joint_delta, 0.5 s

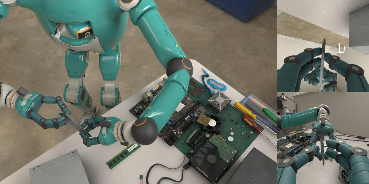R joints 73 49 -44 106 -71 22 -135, 541 73 176, 23 97 -8, 97 -23 1, 13, tips 0 -16 145, 12 15 146, -12 14 146. L joints 76 54 -28 76 -61 88 18, 553 132 114, -22 -82 -52, 97 -23 -4, 0, tips 0 9 145, 12 -8 146, -12 -8 146. Torso joints 354. Camera 930 336 835, -61 -5 -79, -9 100 0

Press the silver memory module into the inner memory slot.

R486517513514518506487507t500496500i500504500m500504500 L505510505489508515494500t500478488i500519491m500516492
